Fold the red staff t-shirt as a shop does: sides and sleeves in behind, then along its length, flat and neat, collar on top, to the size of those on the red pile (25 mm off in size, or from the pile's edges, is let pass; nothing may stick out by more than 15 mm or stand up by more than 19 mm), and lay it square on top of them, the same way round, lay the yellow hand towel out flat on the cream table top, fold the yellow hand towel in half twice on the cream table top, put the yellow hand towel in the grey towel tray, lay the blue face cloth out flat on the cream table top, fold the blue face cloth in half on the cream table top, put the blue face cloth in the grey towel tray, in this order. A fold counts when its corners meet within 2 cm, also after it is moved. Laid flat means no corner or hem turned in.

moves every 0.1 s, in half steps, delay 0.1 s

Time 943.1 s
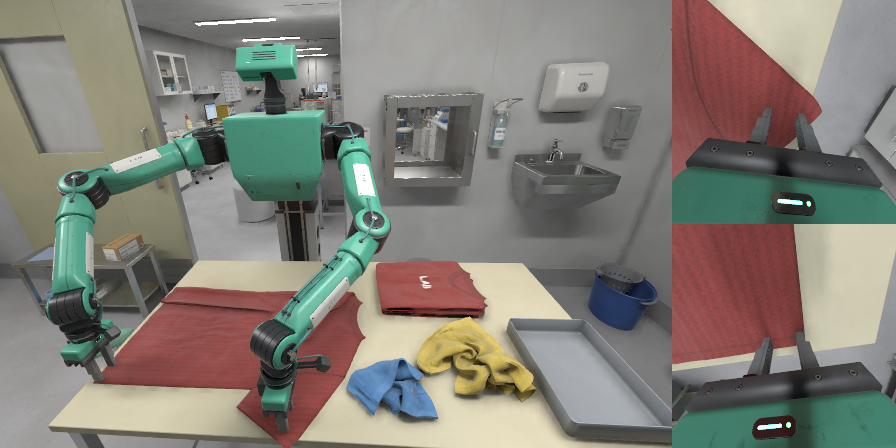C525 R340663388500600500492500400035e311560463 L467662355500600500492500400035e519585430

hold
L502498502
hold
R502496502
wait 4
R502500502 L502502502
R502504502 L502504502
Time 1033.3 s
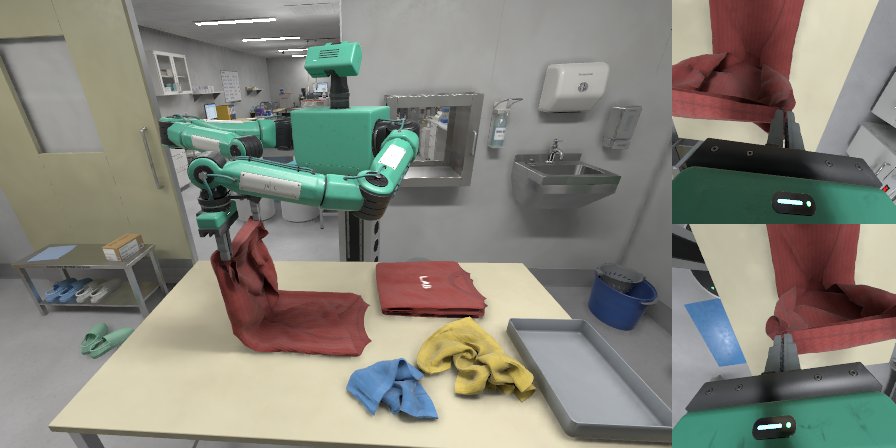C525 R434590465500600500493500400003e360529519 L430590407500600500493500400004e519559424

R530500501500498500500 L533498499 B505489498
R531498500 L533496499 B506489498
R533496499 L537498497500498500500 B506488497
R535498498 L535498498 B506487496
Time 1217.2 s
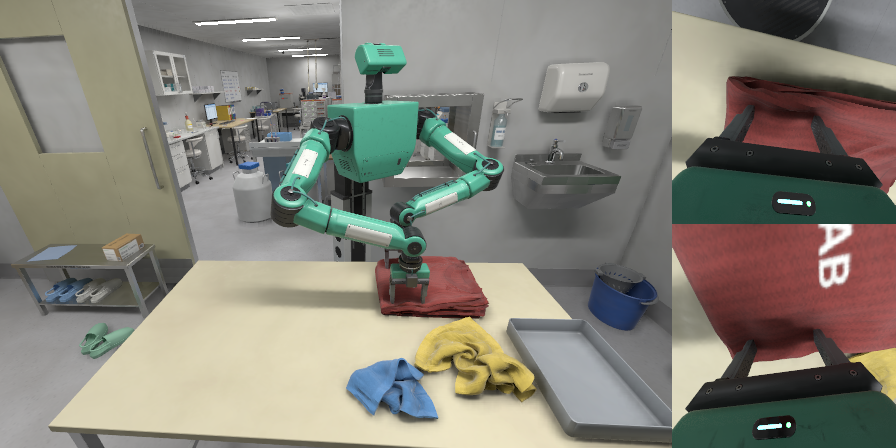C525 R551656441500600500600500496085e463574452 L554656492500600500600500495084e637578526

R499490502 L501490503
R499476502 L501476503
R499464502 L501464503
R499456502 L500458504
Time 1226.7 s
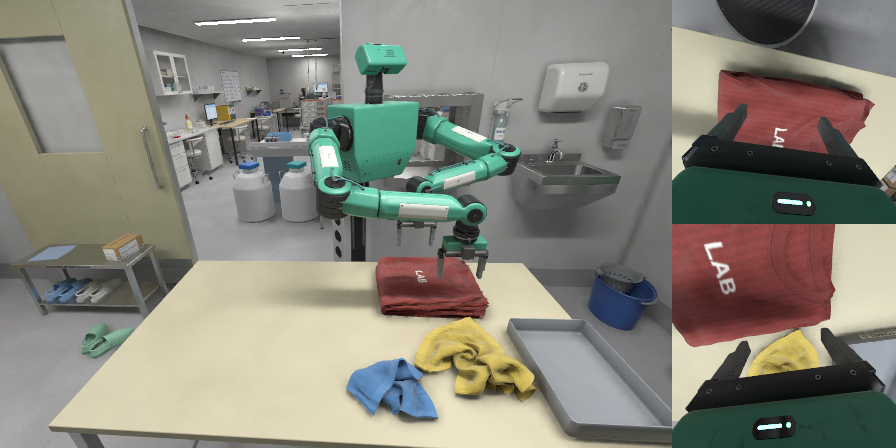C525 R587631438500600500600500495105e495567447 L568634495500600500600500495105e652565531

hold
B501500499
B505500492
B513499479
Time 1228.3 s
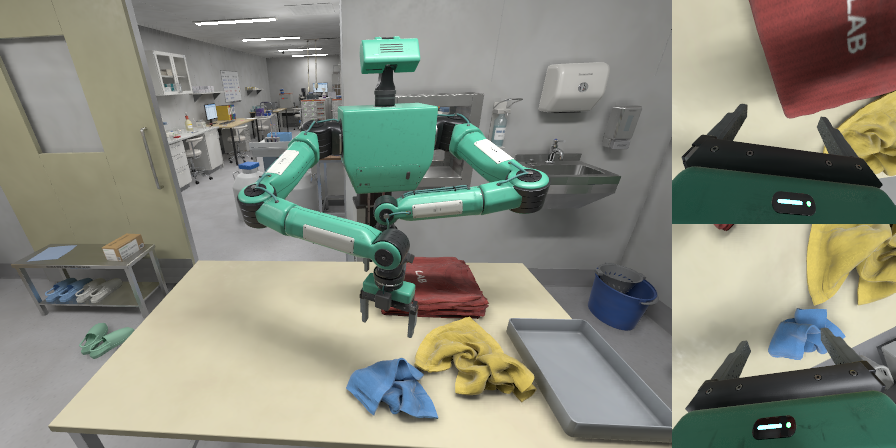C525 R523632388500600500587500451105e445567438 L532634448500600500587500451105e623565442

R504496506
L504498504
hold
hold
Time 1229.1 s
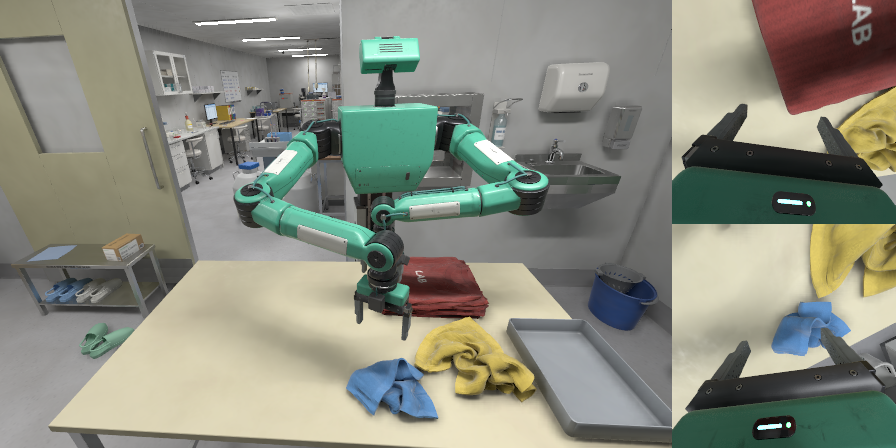C525 R522632387500600500586500450105e444567438 L531634447500600500586500450105e622565440

hold
R504500502 L510498499500502500500
R508500503500498500495 L520498493500504500494
R516502503500496500500 L535498486500510500500
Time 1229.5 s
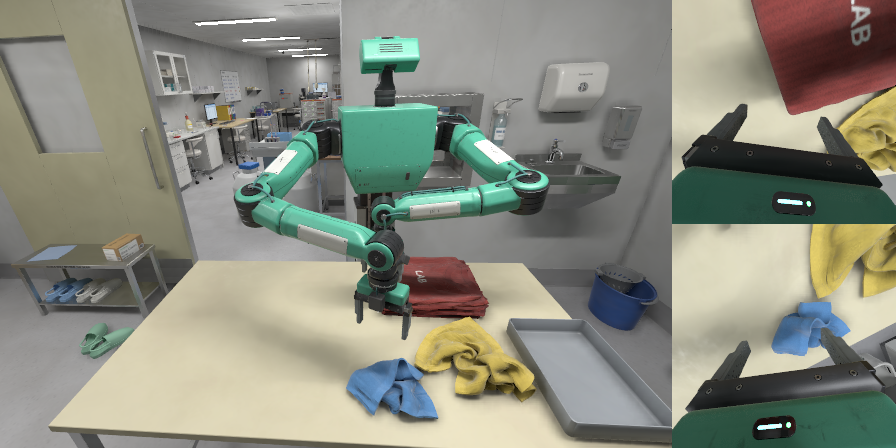C525 R522632387500600500587500450102e445567438 L532634447500600500586500449101e624565441

R520504503500494500496 L547498481500514500495
R522506501500492500500 L555498480500514500500
R522506501500492500496 L558498478500516500495
R524506504500494500500 L558498478500516500500
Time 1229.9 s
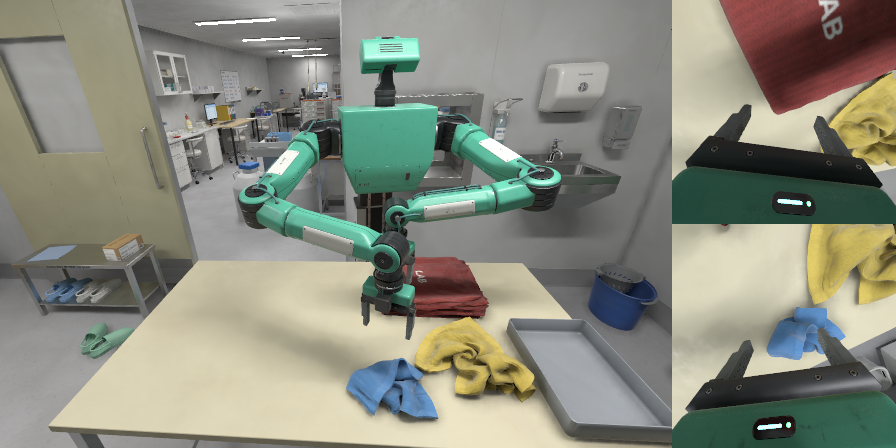C525 R526633387500600500589500454092e449568437 L542634442500600500580500440089e635562443

R524506504498492500496 L556500478498516500494
R524506502498492500500 L556500478498518500500e547482515
R526506502500492500495 L556498478500518500494e545478515
R526508502500492500500 L556496478500518500500
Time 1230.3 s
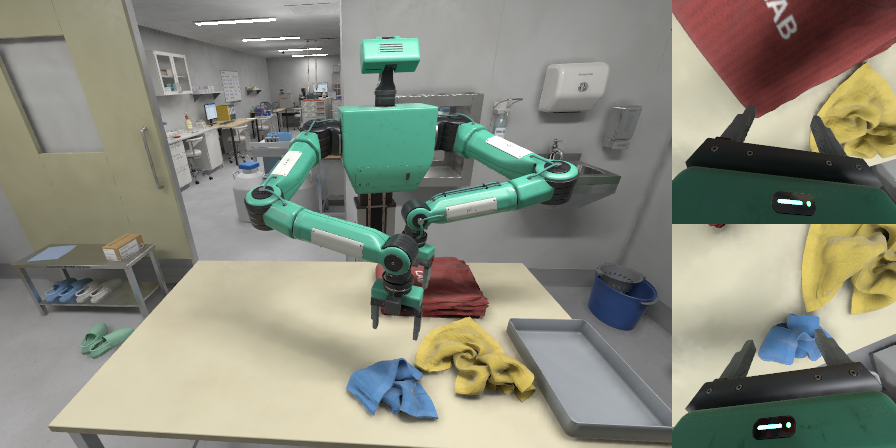C525 R531635387500600500591499459088e452568436 L553634438500600500573500431083e644560446

R526508504500492500495 L556498478500518498493
R528506504500492500500 L556500478500518498500
R528506502500492500495 L556500478500520500500
R528508502500490500500 L556502478500520500500
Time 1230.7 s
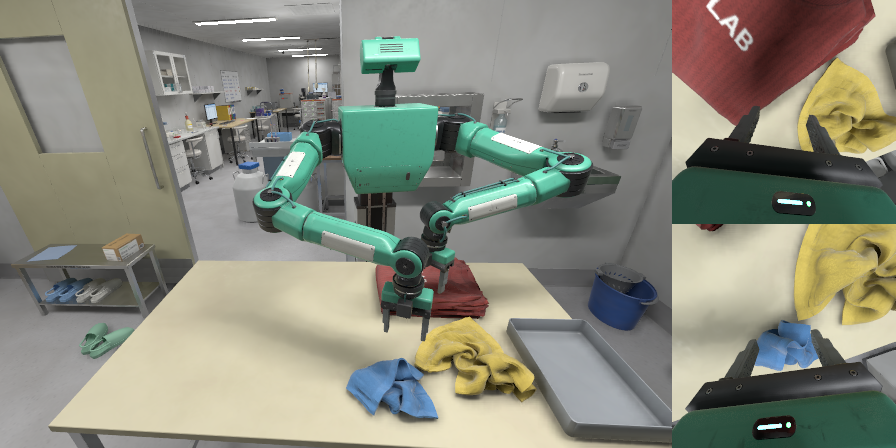C525 R537637387500600500594500465073e459570434 L567634432500600500561500421070e656556451

R528508502498490500494 L556506478500518500494
R530508504498490500500 L553512480500518500500
R530510504500490500495 L552518479498518500500
R530510502500490500500 L547522481498518498500
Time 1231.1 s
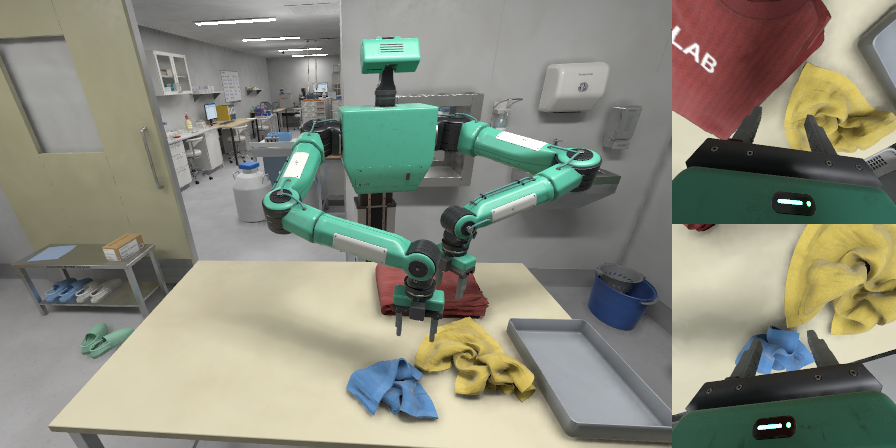C525 R544639387500600500596500473062e465571433 L579636426499600500549501413064e664555457

R526508502500492500500 L543522483500518498496e517500513
R520504503500494500500 L531518486500514500500e511498509
R512502503500496500500 L521510491500508500500
R506500502 L508504499
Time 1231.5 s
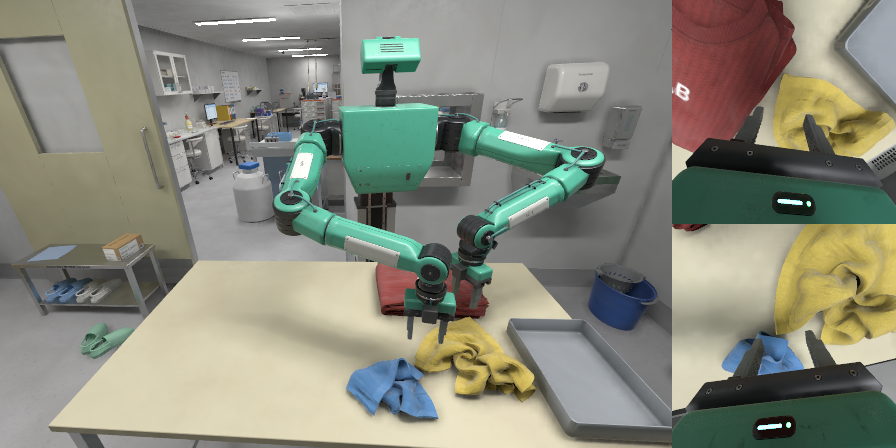C525 R550641388500600500598500478062e470571433 L588641423500600500538500407060e668555459

R500498502498500500497 L500500502
R498498502498500500497
hold
hold
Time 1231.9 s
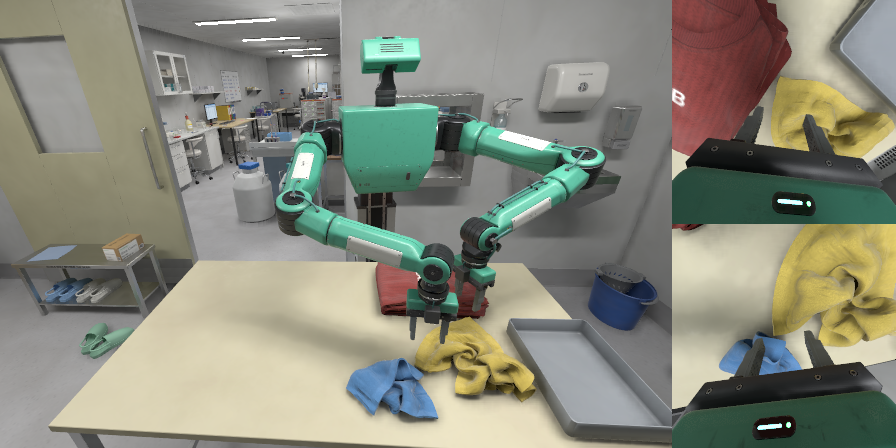C525 R550641388500600500598500479059e470571433 L588641422500600500537500407060e668555459

hold
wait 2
R496496502 L494498502
hold
R496498502
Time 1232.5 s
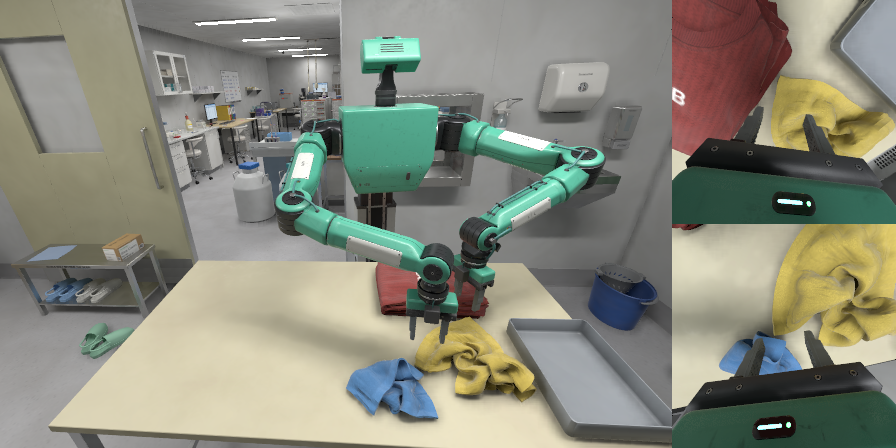C525 R550641387500600499598500479059e470571433 L588641422500600500537500407060e667555459

hold
hold
R498504504500502498497 L498502504498502500497
R496510504500504496492 L496508504498504500500
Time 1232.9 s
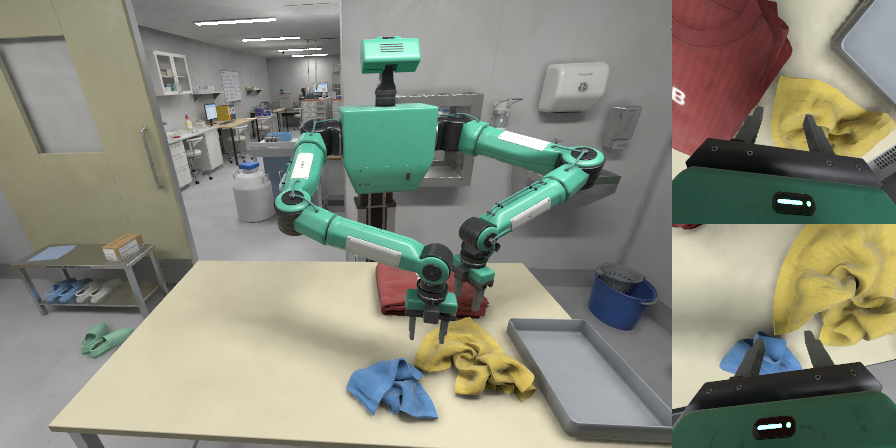C525 R550641388500600499598500478059e470571433 L588641422500600500537500407060e667555459

R494516506500508496500 L496518504498506498494
R492522505498510496494 L494524502496506498488
R492526505498512496500 L494526504496506500500
R494526506498512494496 L496524504496506500496
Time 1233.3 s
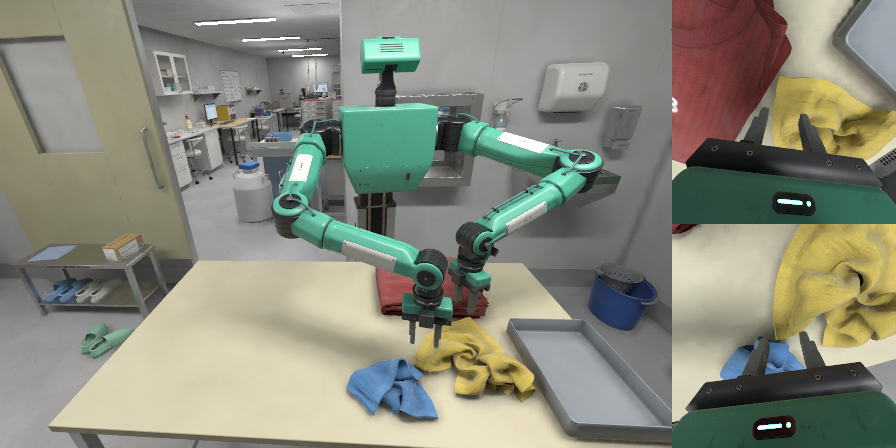C525 R548647388503600499596497471045e467575434 L587647423501600498533498406045e666558459

R496526504498510494500 L498526502496504498500
R498526504500508496500 L498526502498504498500
R500528504 L498528502498502500500
R500526502 L500528502
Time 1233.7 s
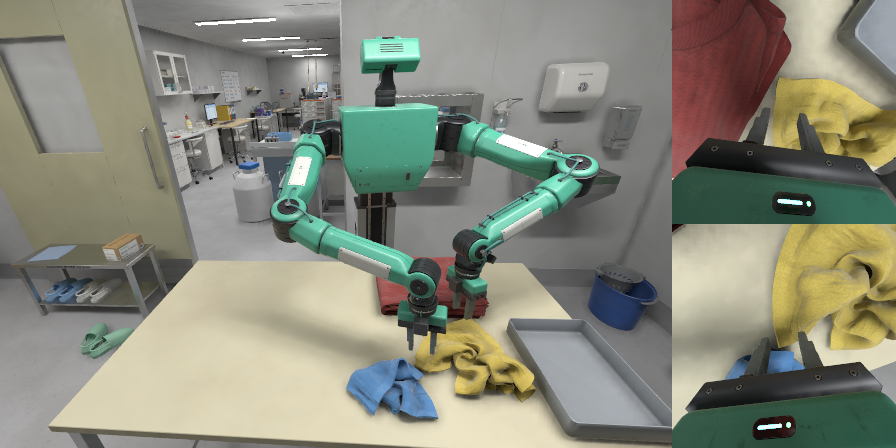C525 R548653389506600499594494465041e467578436 L586653423501600496530496405041e664562458

R500526502 L500528504
R500526502 L500526504e490510495
R498528502 L500526502
R498526502 L498524500
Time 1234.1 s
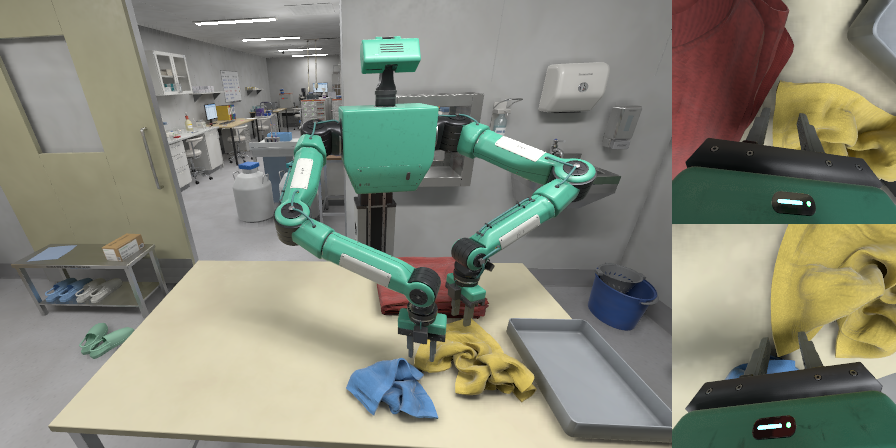C525 R548659389506600499594494466041e468581437 L587659423501600496530495405041e663564458

R498520502 L498520502
R500514504 L500514502
R500506504
L498500502
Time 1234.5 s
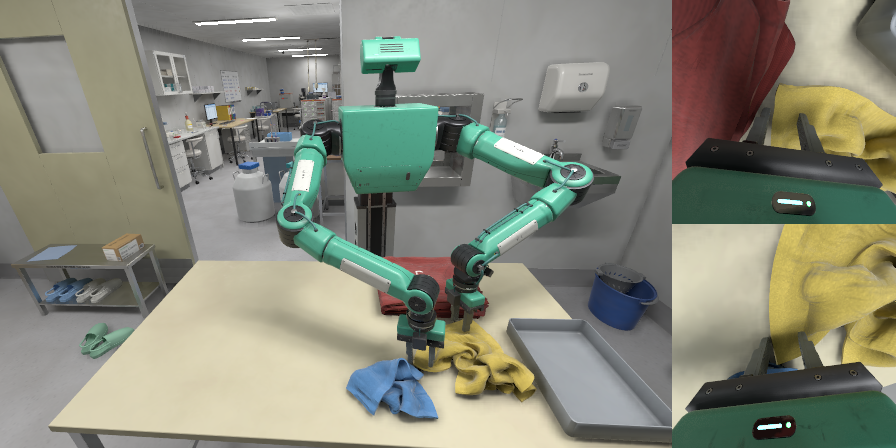C525 R548663389506600499594494466041e469583438 L587663423501600496530496405041e662566458

L498498502
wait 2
R498500502 L500500502
R500504502 L500502502
R500506502 L498504502
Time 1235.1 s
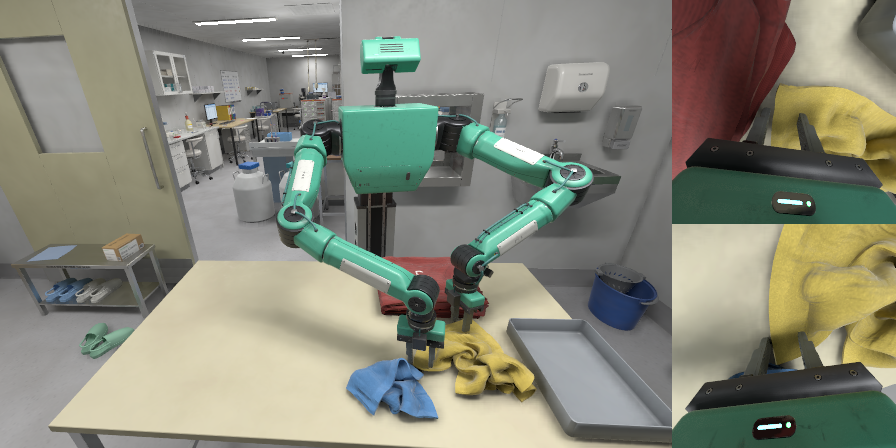C525 R548663389506600498594494466041e469583438 L587663423501600496530496405041e662566458

R500504502 L498504502
R498504502 L500504502
hold
L500504500
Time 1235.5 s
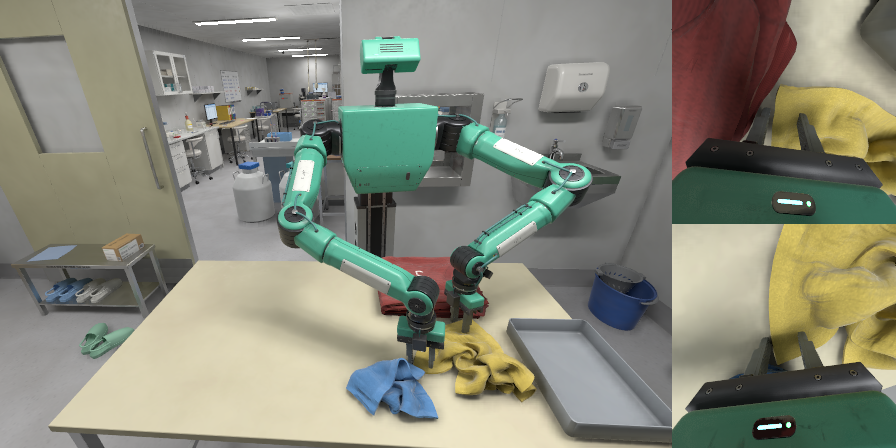C525 R548664389506600498594494466041e469583438 L587664423501600496530495405041e662567458

hold
hold
R500504502500500500495 L500502502500500500495
R500504500 L500502500
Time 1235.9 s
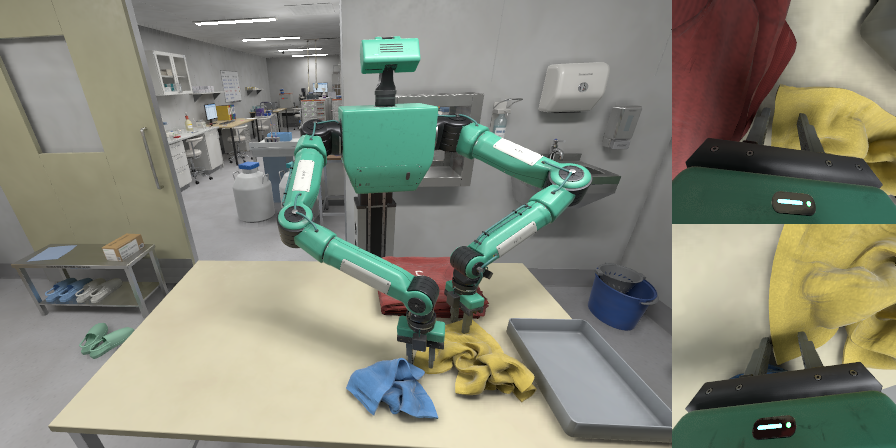C525 R548664389507600498594493466036e469583438 L587664423501600495530495405036e662567458

R502504500500500500493 L500502498500500500495
R504504500 L502502496
R504504500500500498496 L502502496500500498494
R504502500 L502502494498500498500
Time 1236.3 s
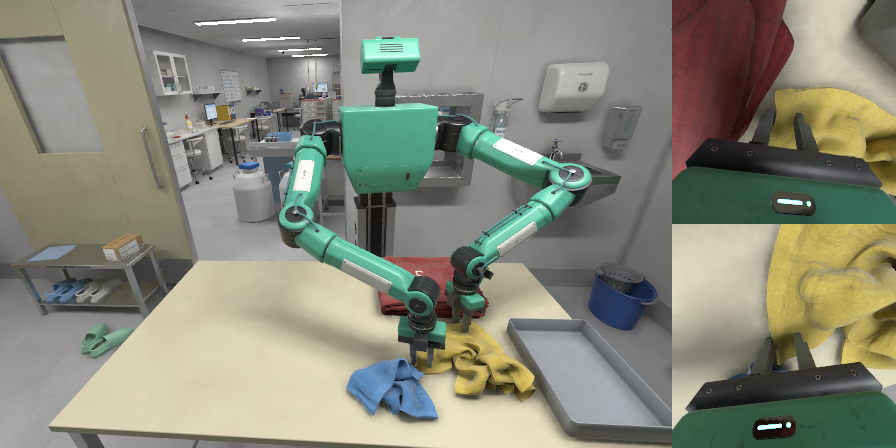C525 R549664388508600498594492466025e470584438 L587664422502600495530494405025e662567458

R504502500498500498495 L502502496498500500496
R506504500498500498500 L502502496498500500500
R504502500498500498494 L502502496496500498494
R504502500498500496500 L502502496496500498500
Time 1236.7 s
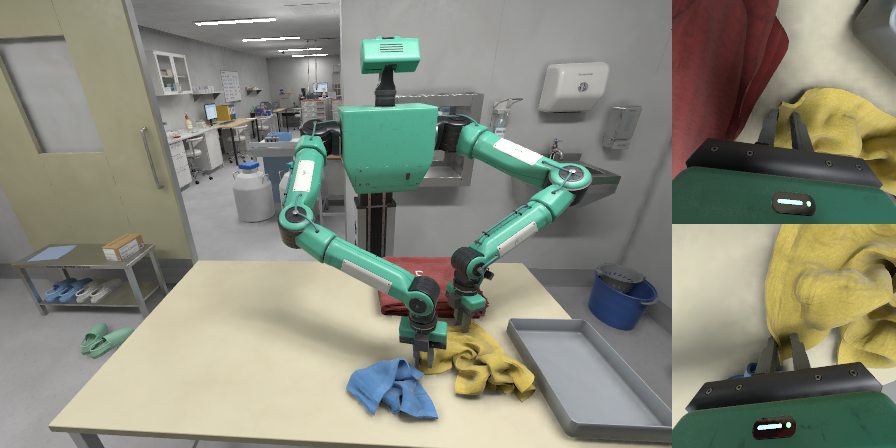C525 R550664388509600497593490466016e470584438 L587664421502600493530493405016e662567458

R504504500500500496492 L502502496496500500493
R506502498500500498492 L502502494496500500493
R504504498498500498500 L502502496
R502504498
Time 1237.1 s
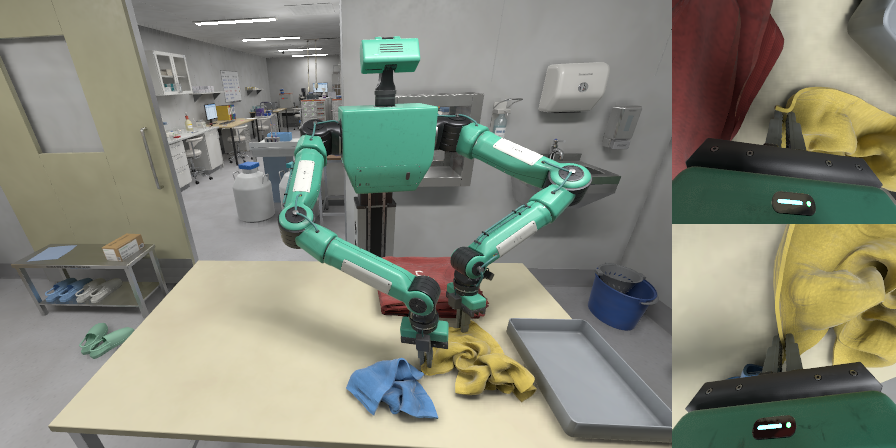C525 R552664388511599496593488466006e470584438 L588664420503599490530490405007e662567458

L500502498
hold
hold
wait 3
R500498502502504502500 L502498500500498498500
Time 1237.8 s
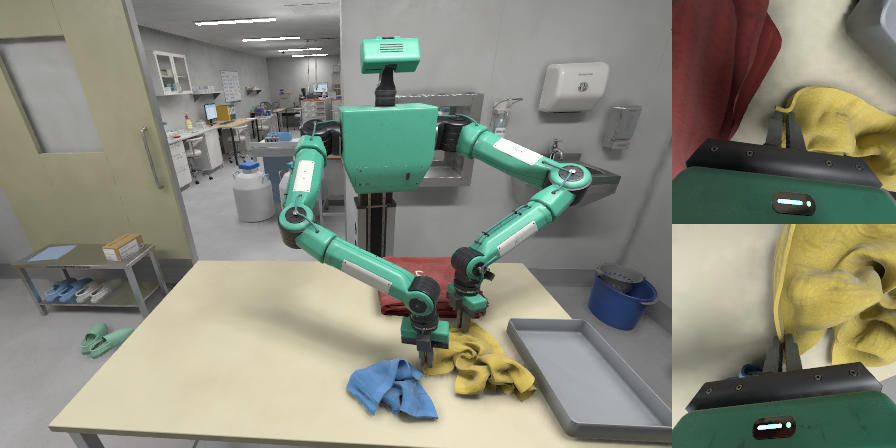C525 R552664387512599496593487466006e470584438 L588664419503599490530490405007e662567458

R502490500502506502500 L502490500500496498500
R504478498500510502495 L504476500502492500500
R506462498500514504500 L506460500502488500495
R506450500502516504500 L506448502502486500500
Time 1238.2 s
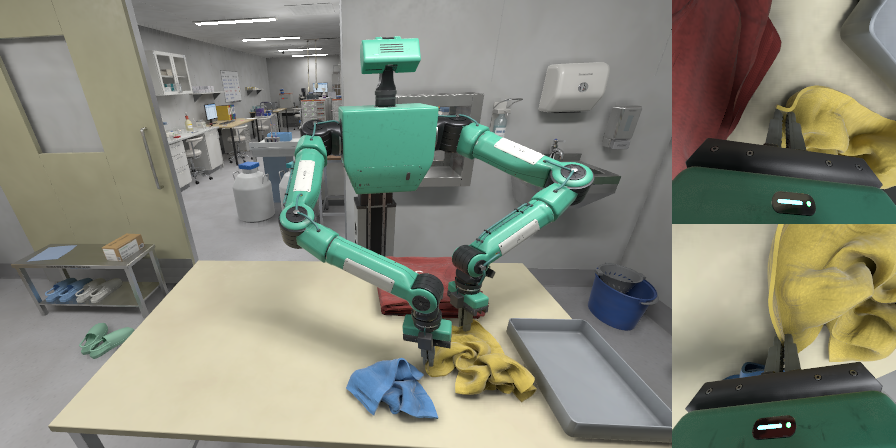C525 R553659387510599496591490459003e471582437 L589660418504600491535490407006e663565458

R506446498502518504500 L508442503502486500500
R506442494502520502500 L510440499500484500500
R508442495502520502500 L510442499500482500500e514470503
R507442492500520500500 L512442499500482500500e512470503
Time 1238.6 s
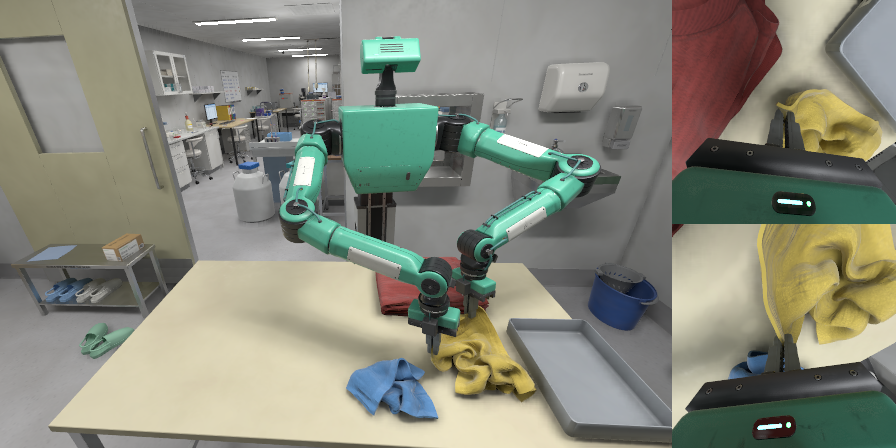C525 R555649386507600496585492448003e472578435 L591649418504600492544491411004e666561459

R507442492500518500500 L514442499500484500500e516472507
R505442492500518500500 L514442501500484500500e514474507
R505442492500518500500 L512442501500484500500e514474507
R503440492500518500500 L510440499502484500500e510476505
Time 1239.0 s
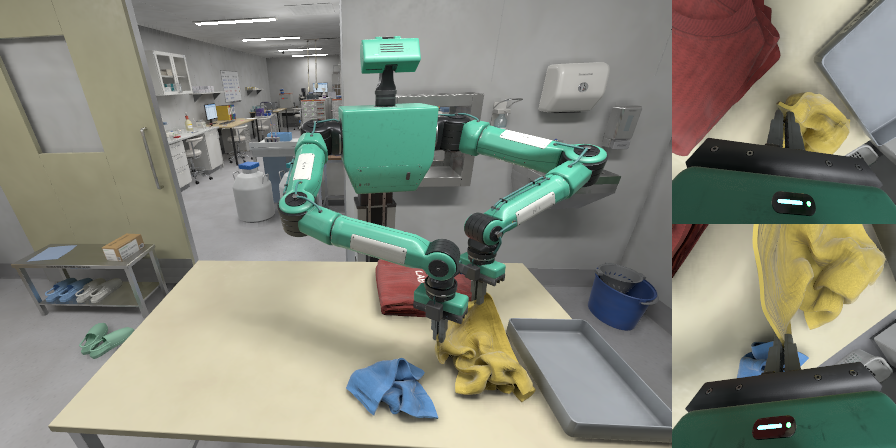C525 R556636384506600495577492437003e473572433 L594636418505600492555491417004e670554461

R502440494500516500500 L512440499502484500500e508476505
R500442496500516500500 L510440501500484500500e508474505
R498442498498516500500 L508442503498486498500e508476505
R498440500496512498500 L506440502e504476502
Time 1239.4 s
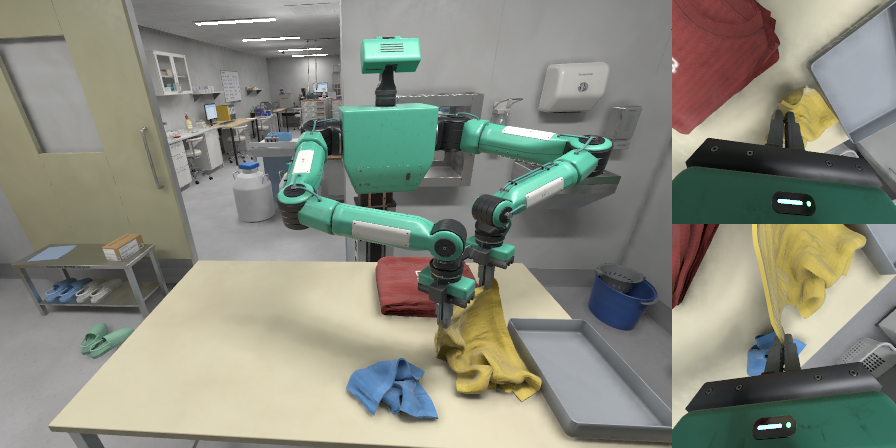C525 R557623382506600494568492427003e473566431 L597623417506600493564491424004e673548463

R498440502496506496500 L506440500496498496500e506468502
R498440502496502496500 L506440502494502496500
R498440500494502496500 L506440502496502496500
R498440502494502496500 L506440502496500494500
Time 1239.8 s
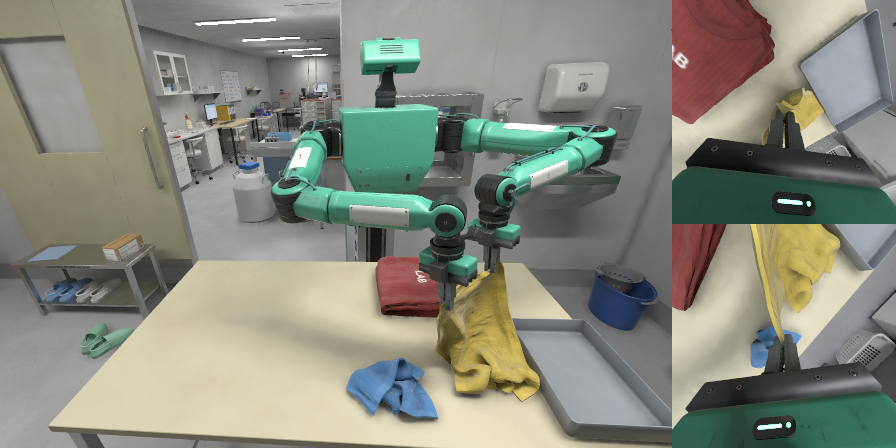C525 R557609382509599490565487425003e470559430 L598609417508599490565487425004e675540465

R498440502494502496500 L506442504494500494500
R498440504494502496500 L506440504494502494500
R498440504494504498500 L506438506496502496500
R498442504494504498500 L506440506496502496500
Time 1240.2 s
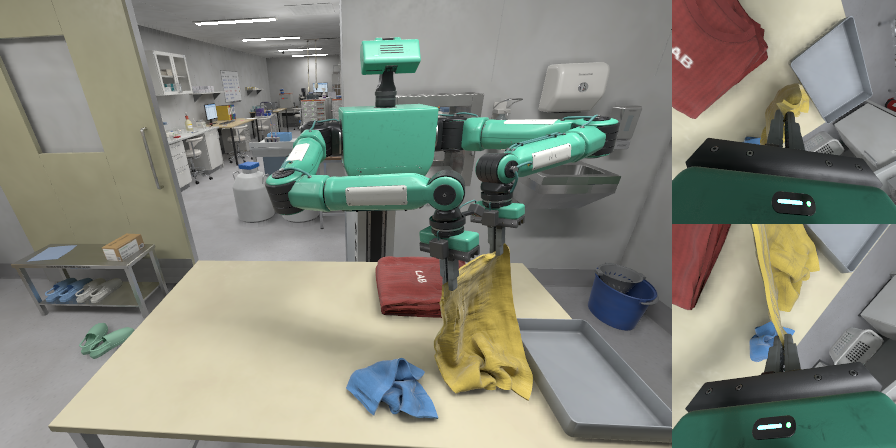C525 R558597383512598487564483425003e468555429 L600597417511598486563482425004e676535466

R498440504494502496500 L506442506494502494500e498468502
R496440506494502496500 L504440506494500494500e498464502
R496442506494502496500 L501442508496500494500
R496448506496502498500 L501448508496502494500
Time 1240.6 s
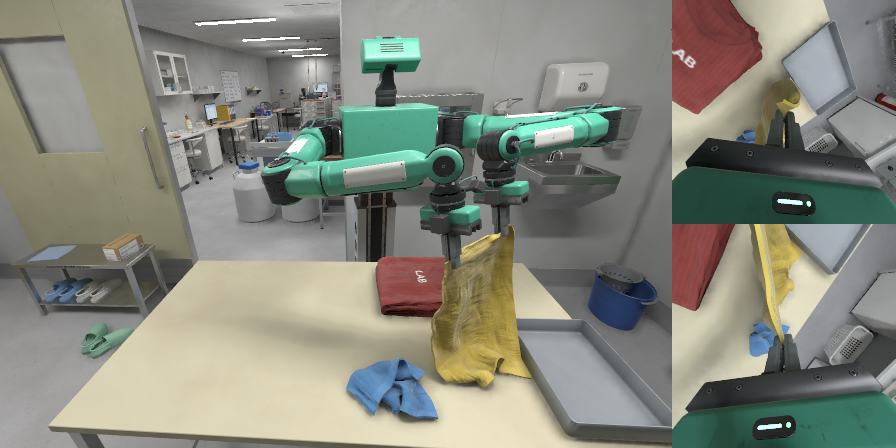C525 R558584384514598483562478424003e466549429 L601584418514597482562477425004e677528467

R496456506496502498500 L501454508
R498470504496502498500 L502470506498500496500
R498480502 L500480504
hold
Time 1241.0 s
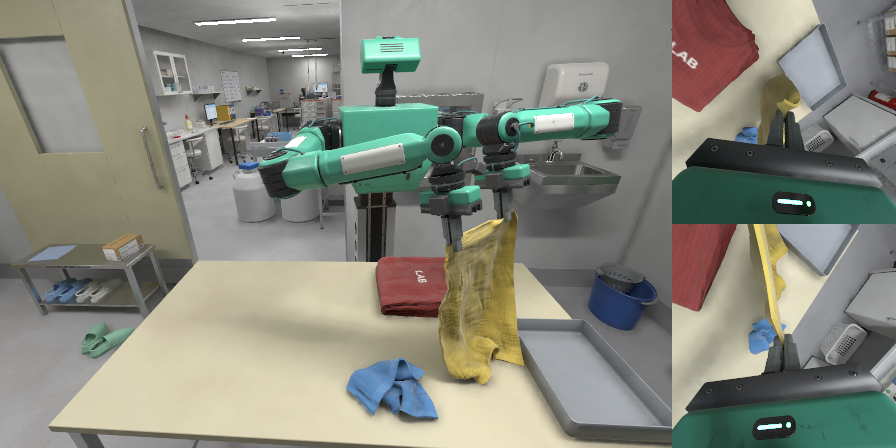C525 R558576385516597481560475424003e466545429 L601576419516597480561474425004e677524468

hold
L500500502
hold
hold
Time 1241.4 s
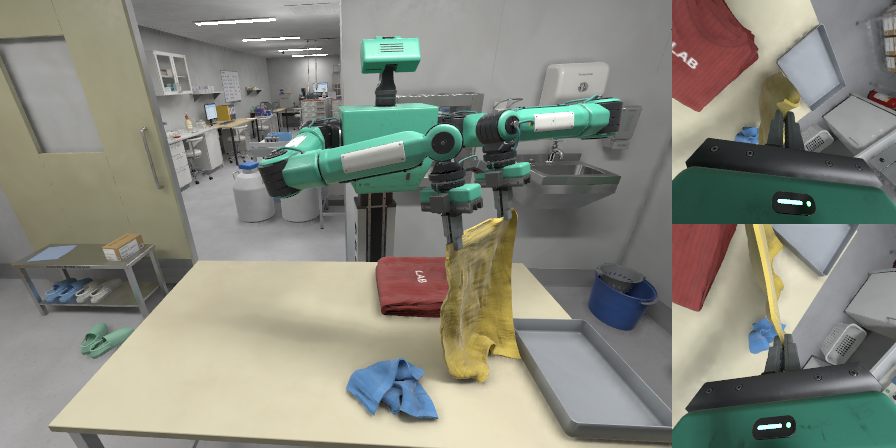C525 R559575385516597481560475424003e466544429 L601575419516597480561474425004e677524468

hold
hold
hold
hold
hold
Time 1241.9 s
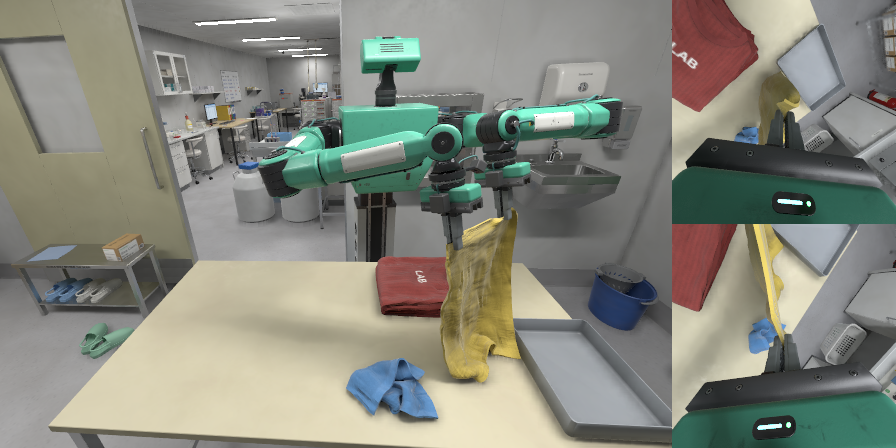C525 R559575385516597481560475424003e466544429 L601575419516597480561474425004e677524468

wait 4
R494496502 L500496504
R494488502e502496500 L500488504e498488498
R496476500e502484500 L498476504e498476498
R496466500e502470500 L498466504e498468498
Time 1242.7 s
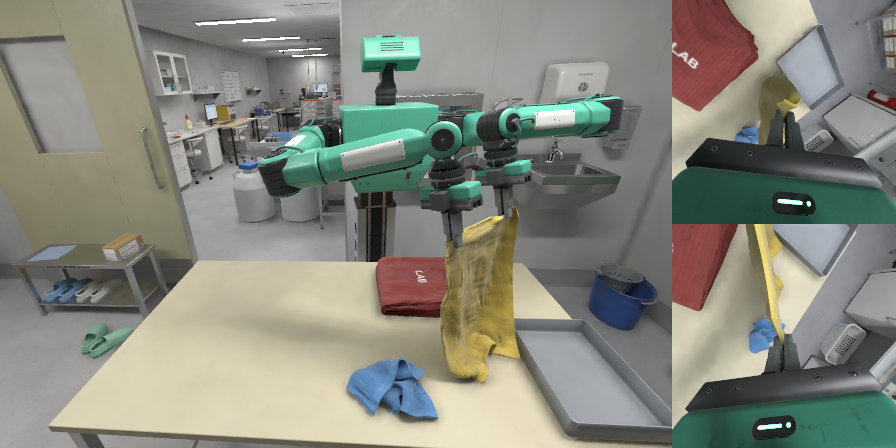C525 R558573385516597481560475424003e466543429 L601573419516597480561474425004e677522468

R496458502e502464500 L500458504e498464498
R496454500e502460500 L500454502e498462498
R496462500e502466500 L500460502e498466496
R496462500e502466500 L498462502e498464496
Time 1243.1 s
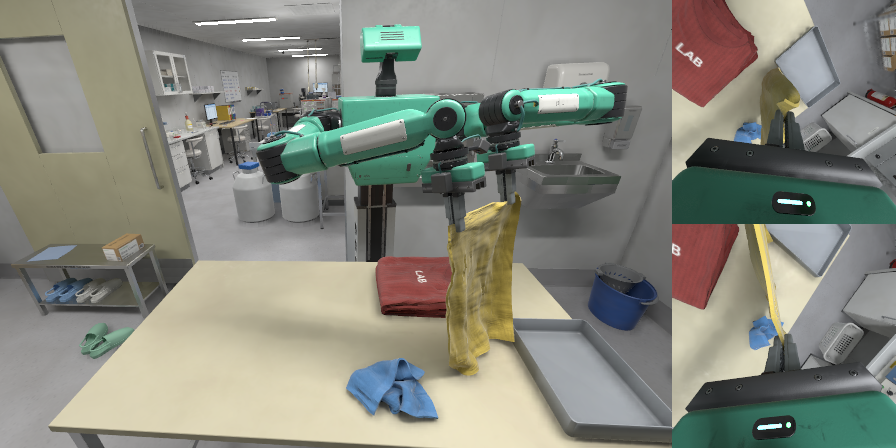C525 R558563385516597481560475424003e466533429 L601563419516597480561474425004e677512469

R496462500e502462500 L498464502e498462496
R496458500e502460500 L498458502e498462496
R496458500e502460500 L500456504e498460498
R496464500e500464500 L500464504e498464498
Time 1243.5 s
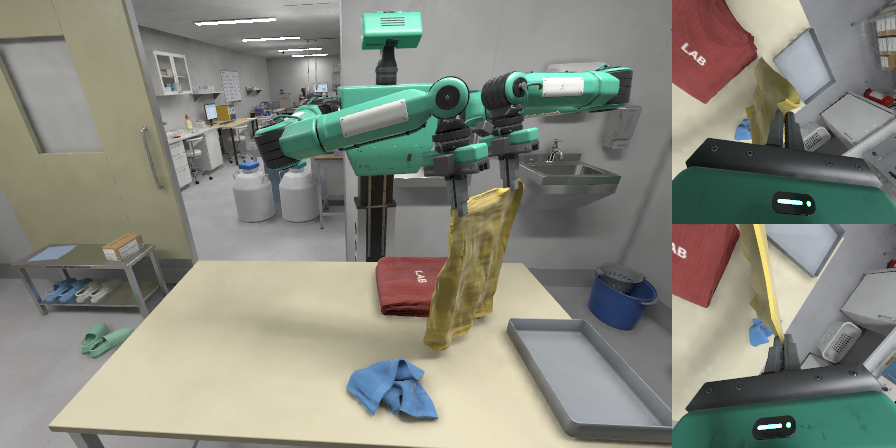C525 R559554385516597481560475424003e466524429 L601554419516597480561474425004e677503468

R496466500e500468500 L500468502e496466496
R494462500e502466500 L498462502e498464496
R494458500e502462500 L498458502e498462496
R496460502e502462500 L498460504e496460496
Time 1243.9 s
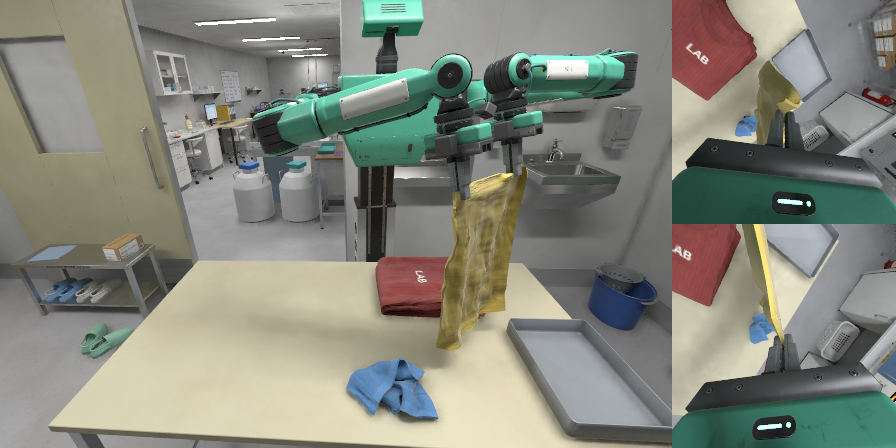C525 R558547385516597481560475424003e466518429 L601547419516597480561474425004e677497468

R496460502e502460500 L500460504e498460498
R496462500e502462500 L500462504e498464498
R496464500e502466500 L500464502e498468496
R496462500e502464500 L498462502e498464496
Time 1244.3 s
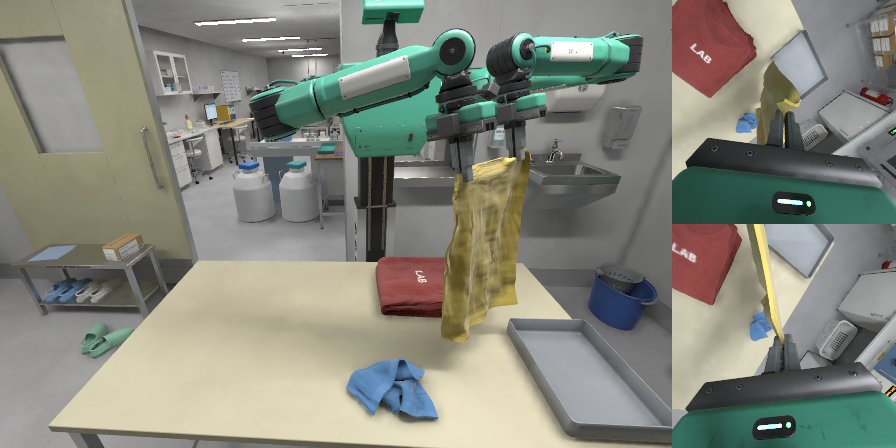C525 R558537385516597481560475424003e466507429 L601537419516597480561474425004e677486468

R496462500e502462500 L498460502e498462496
R494464500e502464500 L498462504e498462496
R494468500e500466500 L498466504e498462496
R496478502e500474500 L500478504e498472498
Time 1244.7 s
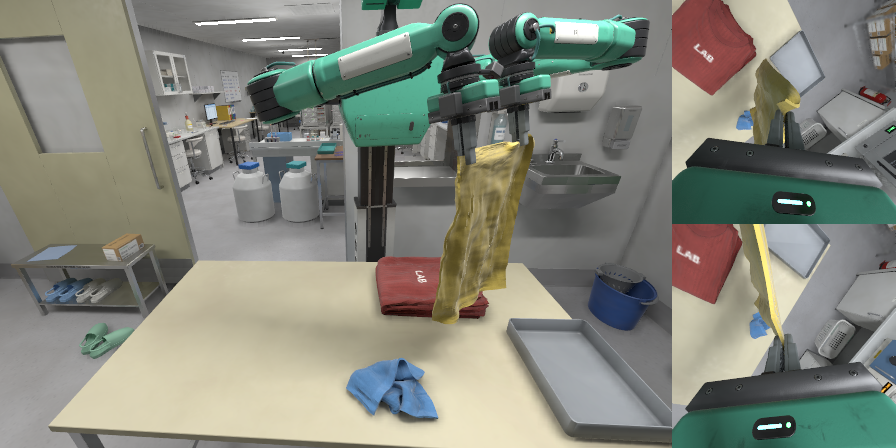C525 R558530385516597481560475424003e466501429 L601530419516597480561474425004e677480468

R496490502 L500490504
Re502500500 Le498500496
hold
hold
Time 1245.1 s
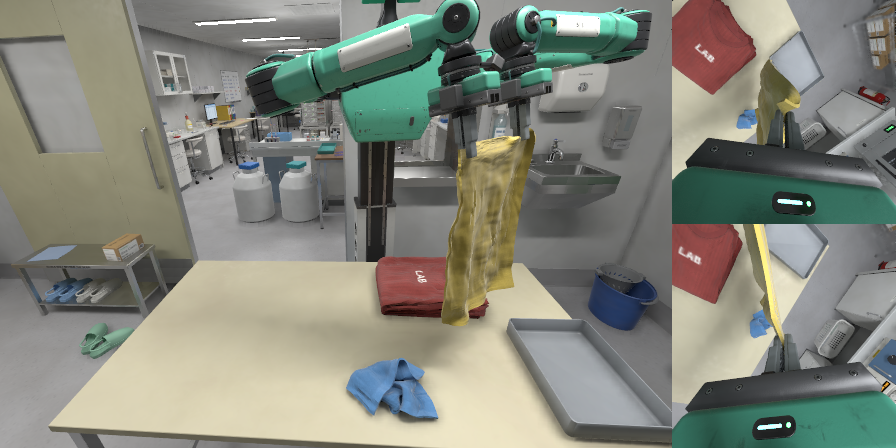C525 R559528385516597481560475424003e466497429 L601528419516597480561474425004e677476468

hold
hold
hold
hold
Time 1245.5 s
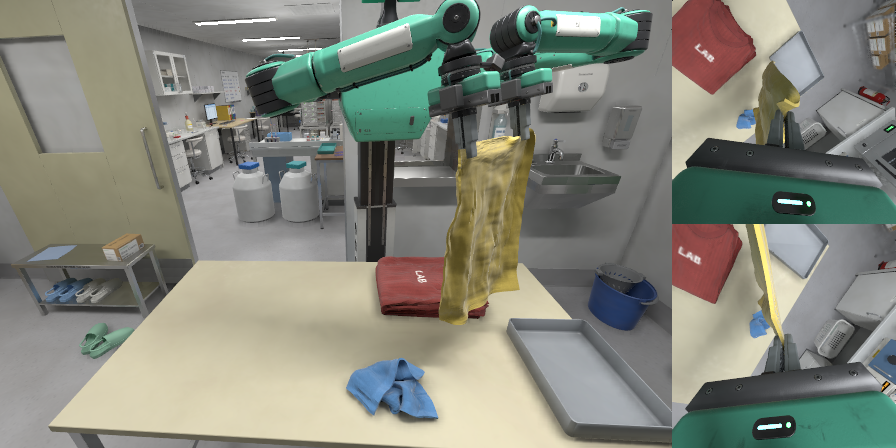C525 R559528385516597481560475424003e466497429 L601528419516597480561474425004e677476468

hold
hold
hold
hold
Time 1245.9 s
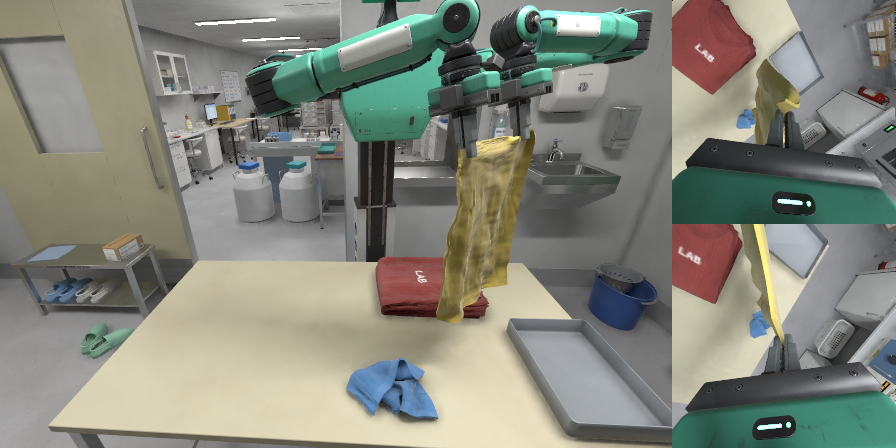C525 R559528385516597481560475424003e466497429 L601528419516597480561474425004e677476468

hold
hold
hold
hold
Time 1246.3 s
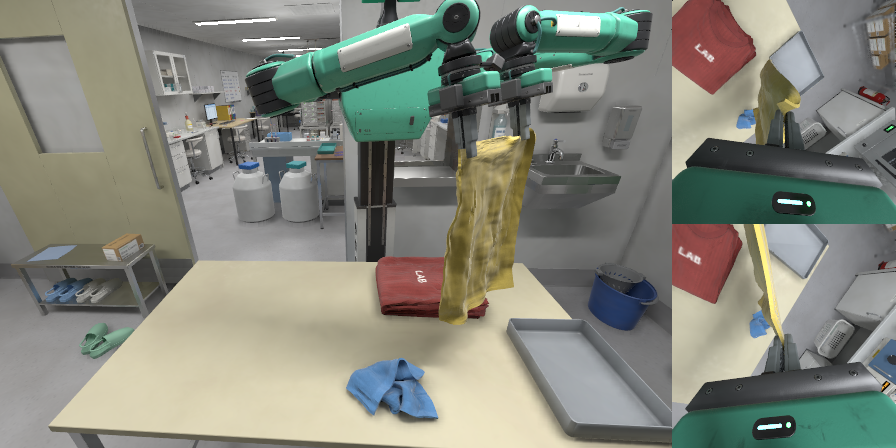C525 R559528385516597481560475424003e466497429 L601528419516597480561474425004e677476468

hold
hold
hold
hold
